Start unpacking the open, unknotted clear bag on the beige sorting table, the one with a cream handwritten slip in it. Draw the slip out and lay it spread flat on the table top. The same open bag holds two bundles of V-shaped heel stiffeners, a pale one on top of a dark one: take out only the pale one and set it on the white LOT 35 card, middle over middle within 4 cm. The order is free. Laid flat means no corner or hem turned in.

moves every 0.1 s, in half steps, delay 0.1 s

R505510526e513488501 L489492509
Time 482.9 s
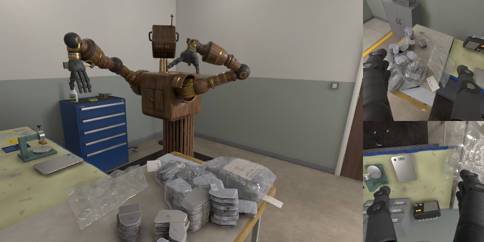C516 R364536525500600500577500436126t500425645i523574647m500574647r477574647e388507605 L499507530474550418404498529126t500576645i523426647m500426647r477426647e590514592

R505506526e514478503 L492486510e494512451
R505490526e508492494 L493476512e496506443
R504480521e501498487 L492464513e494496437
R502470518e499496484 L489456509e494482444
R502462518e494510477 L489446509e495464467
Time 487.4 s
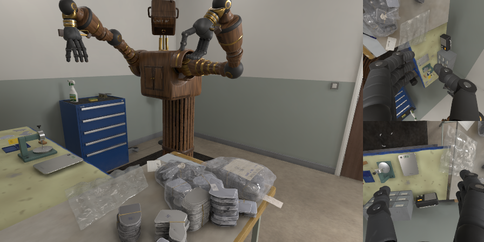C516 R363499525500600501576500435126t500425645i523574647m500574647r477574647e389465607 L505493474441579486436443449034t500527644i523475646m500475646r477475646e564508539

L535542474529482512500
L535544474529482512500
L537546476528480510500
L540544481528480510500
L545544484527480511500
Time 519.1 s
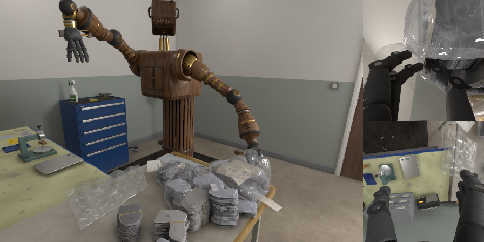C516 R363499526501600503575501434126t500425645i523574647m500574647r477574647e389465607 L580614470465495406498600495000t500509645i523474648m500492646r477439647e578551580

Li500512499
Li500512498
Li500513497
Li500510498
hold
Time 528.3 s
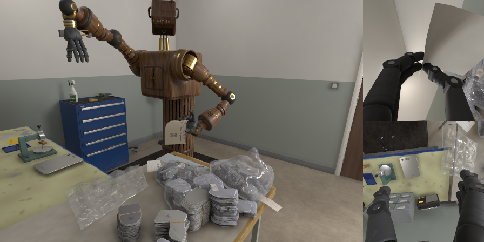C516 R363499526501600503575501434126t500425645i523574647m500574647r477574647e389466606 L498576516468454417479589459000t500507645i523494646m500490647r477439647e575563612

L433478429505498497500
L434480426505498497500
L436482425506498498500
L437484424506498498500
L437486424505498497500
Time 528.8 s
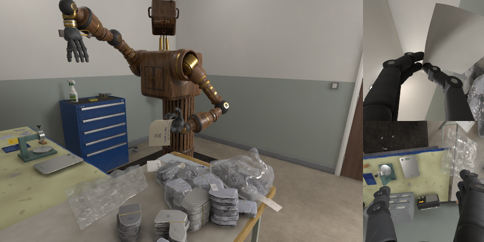C516 R363499526501600503575501434126t500425645i523574647m500574647r477574647e389466606 L481570497469458415482591462000t500507645i523494646m500490647r477439647e563575603

L437486424505498497500
L437484424506498498500
L436486425506498498500
L434486426506498498500
L432486427506498498500
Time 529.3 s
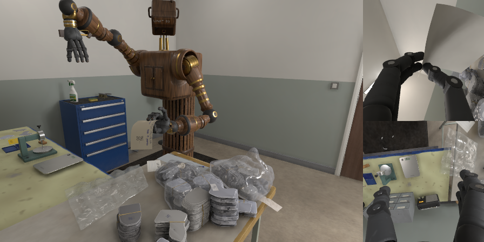C516 R363499526501600503575501434126t500425645i523574647m500574647r477574647e389466606 L464566475470462412484592466000t500507645i523494646m500490647r477439647e541586590

L431486428505498497500
L429486430505498497500
L428486432508498497500
L427484433509498499500
L427484433508498497500
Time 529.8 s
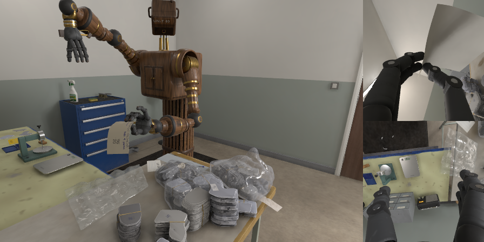C516 R363499526501600503575501434126t500425645i523574647m500574647r477574647e389466606 L445561455471467410486594469000t500507645i523494646m500490647r477439647e515589576

L425482435509498496500
L426482436511498498500
L426480436512496497500
L426478439513496494500
L426476439514496493500
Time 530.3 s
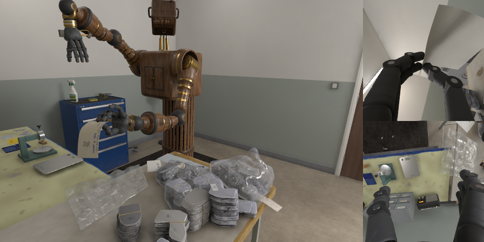C516 R363499526501600503575501434126t500425645i523574647m500574647r477574647e389466606 L425555435473474407489597476000t500507645i523494646m500490647r477439647e489580561

L430476438517496493500
L432474442517496493500
L437472446519496492500
L450474457519498492500
L464476471517500493500
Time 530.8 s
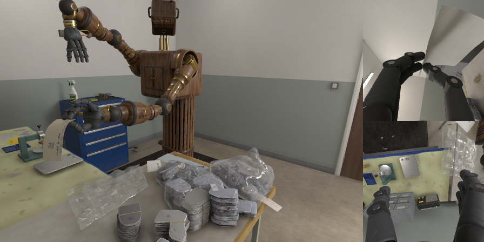C516 R363499526501600503575501434126t500425645i523574647m500574647r477574647e389466606 L403547416475490404496600491000t500507645i523494646m500490647r477439647e465554544

L471480481514502493500
L473476484513502494500
L480480492509502496500
hold
hold
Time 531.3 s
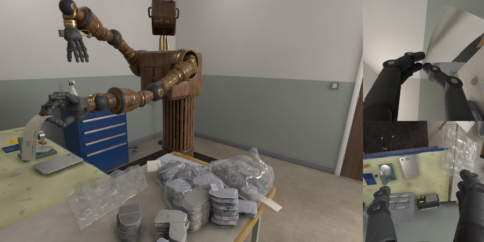C516 R363499526501600503575501434126t500425645i523574647m500574647r477574647e389466606 L396543409474501404500600501000t500507645i523494646m500490647r477439647e459538539

hold
L509494513
hold
hold
hold
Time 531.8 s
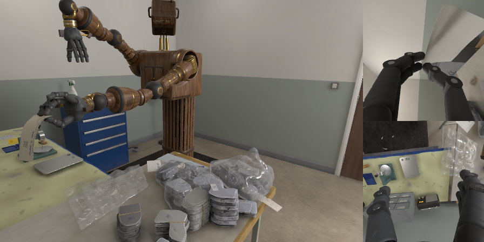C516 R363499526501600503575501434126t500425645i523574647m500574647r477574647e389466606 L395543408473502404500600502000t500507645i523494646m500490647r477439647e459537538

R504512521e506526491 L506500513
R506520523e505532489 L506508513e506500491
R506530523e504546488 L507516514e506514491
R504538521e503558486 L507526514e506524491
R504546521e507556488 L506534513e506526491
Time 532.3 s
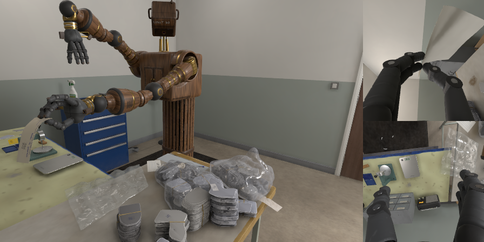C516 R363502527501600503575501434126t500425645i523574647m500574647r477574647e389468607 L395546408473502404500600502000t500507645i523494646m500490647r477439647e459540538

R504556521e508554490 L506544513e505528489
R507564524e506562487 L506546513500500500500e505528489
R507582532508500497500e502574484 L507542514e506530491
R506588534e501576483 L507540514e506534491
R503586534e501574483 L507538514e507536493
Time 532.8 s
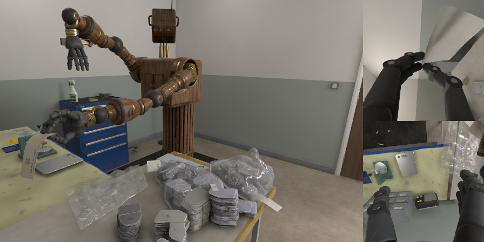C516 R363510525499600498576499435126t500425645i523574647m500574647r477574647e390477608 L395558408473502404500600502000t500507645i523494646m500490647r477439647e458550538

R503584534e501574483 L506538513e507534493
R505586533e501574483 L507540514e506532491
R506582534e501572483 L507536514e507534493
R506580534e502572484 L507536514e507536493
R505580533e500572486 L507538514e507536493
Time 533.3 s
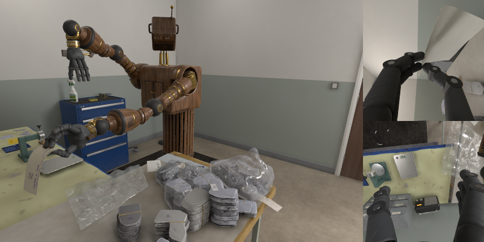C516 R363524525499600498576500435126t500425645i523574647m500574647r477574647e390492607 L395571408474502404500600502000t500507645i523494646m500490647r477439647e459565538

R504582531e501572483 L507540514e507534493
R504582531e501572483 L506540513e506530491
R506582530e501572483 L506538513e506532491
R507580532e502572484 L506536513e507534493
R507580532e500572486 L507538514e507536493
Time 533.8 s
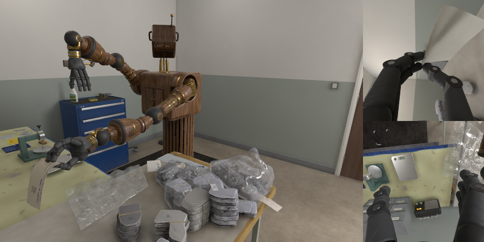C516 R363536525499600499576500435126t500425645i523574647m500574647r477574647e390504607 L395584408473502404500600502000t500507645i523494646m500490647r477439647e458576538

R504578531e500572486 L507538514e507538493
R504578531e500570486 L506536513e507536493
R504578531e500570486 L506538513e507534493
R506578530e500572486 L506540513e507534493
R504578528e500572486 L506540513e507536493
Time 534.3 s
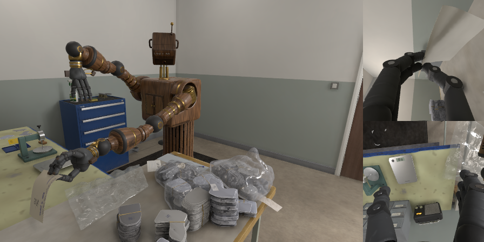C516 R363547525500600499576500435126t500425645i523574647m500574647r477574647e390513607 L395594408473502404500600502000t500507645i523494646m500490647r477439647e458586538

R504574528e500568486 L506534513e507538493
R504564528e499572484 L506526513e508538494
R504554528e498566482 L506516513e507528493
R503532522e500550486 L506508513e507514493
Re501528487 Le507500493
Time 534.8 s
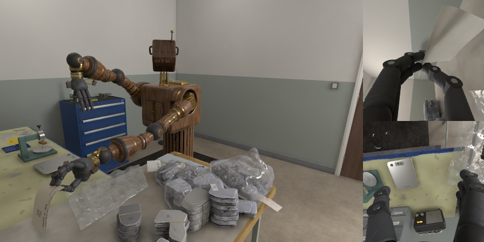C516 R363561527501600503575501434126t500425645i523574647m500574647r477574647e389527607 L395604408473502404500600502000t500507645i523494646m500490647r477439647e459597538

hold
hold
hold
hold
hold
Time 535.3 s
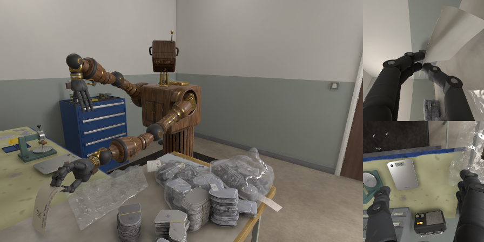C516 R363560527501600503576501434126t500425645i523574647m500574647r477574647e388529606 L395604408474502404500600502000t500507645i523494646m500490647r477439647e459597538

hold
L508512516504500499500
L511532517508500497500
R505510518 L512540518508502497500
L513536520508502497500
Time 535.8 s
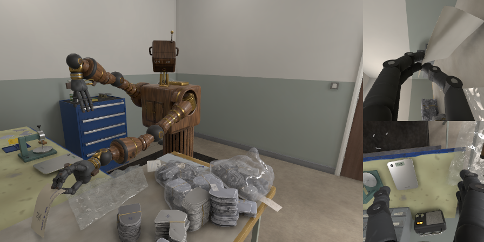C516 R363560527501600503576501434126t500425645i523574647m500574647r477574647e388529605 L396609409473506404501600506000t500507645i523494646m500490647r477439647e460601539

L516528523509500496500
L516520528512500497500
L516518531514500496500
L514518529514500496500
L513520527512500497500
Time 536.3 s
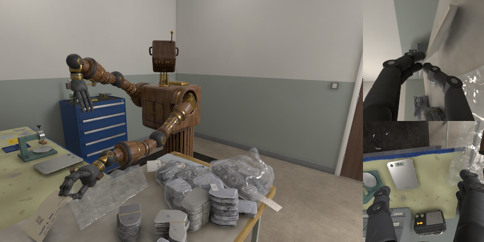C516 R363561527501600503576501434126t500425645i523574647m500574647r477574647e389529606 L399616414473516405504599516000t500507645i523494646m500490647r477439647e463610542

L512520526512500497500
L507522517512500497500
L502524506512500497500
L498526501514500496500
L497526499513500494500
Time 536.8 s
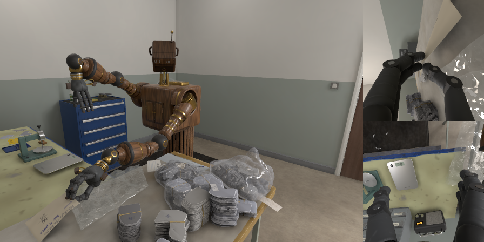C516 R363561527501600503576501434126t500425645i523574647m500574647r477574647e389529606 L401623418474529408507596528000t500507645i523494646m500490647r477439647e465614544

L498516501508500497500
hold
L501500504
hold
hold
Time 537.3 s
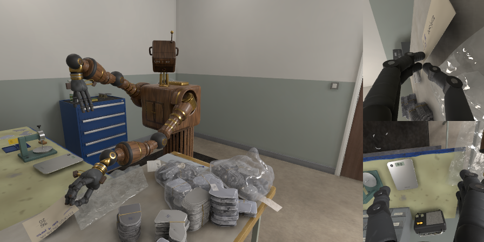C516 R363561527501600503576501434126t500425645i523574647m500574647r477574647e389529606 L400627417475535410509594534000t500507645i523494646m500490647r477439647e463611542

hold
hold
hold
L502496506
hold
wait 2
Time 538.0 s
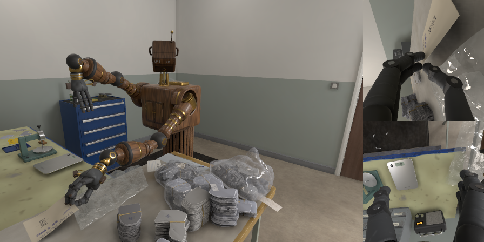C516 R363561527501600503576501434126t500425645i523574647m500574647r477574647e389529606 L400627417474535410509594534000t500507645i523494646m500490647r477439647e463611542

hold
L498504497502502499500
L494508487503504498500
L497506488503502498500
L498504494503500498500
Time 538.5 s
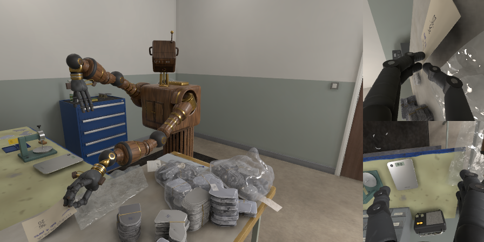C516 R363561527501600503576501434126t500425645i523574647m500574647r477574647e389529606 L399628415474536411510593535000t500507645i523494646m500490647r477439647e462607540

L499502496
L501500497502500499500
L501502504
L501500512502502499500
hold
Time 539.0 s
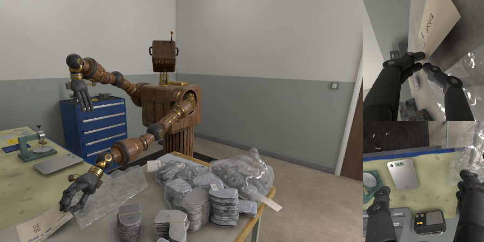C516 R363561527501600503576501434126t500425645i523574647m500574647r477574647e389529606 L398630411474539412512592537000t500507645i523494646m500490647r477439647e459596536

hold
hold
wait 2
L509496511
L511496509
L509498511500498500500
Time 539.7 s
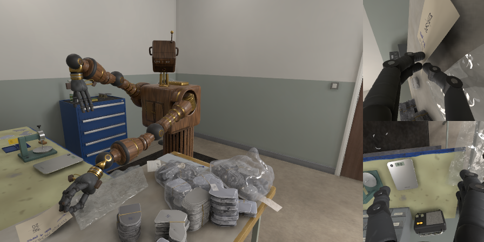C516 R363561527501600503576501434126t500425645i523574647m500574647r477574647e389529606 L398629411473539412512592537000t500507645i523494646m500490647r477439647e460596536

hold
L503496512
Lt500499499i500497501m500500499r500502500
Lt500503499i500491499m500492499r500515501
Lt500505500i500490500m500491500
